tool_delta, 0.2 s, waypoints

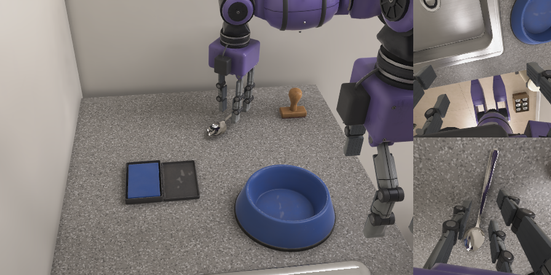R 62 618 924, 0 100 0, 85 0 -52, 36. L 205 406 421, 0 100 0, -12 0 99, 128. Camera 657, 0 61 79, 100 0 0

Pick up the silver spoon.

R499499517500500501500 L500500500
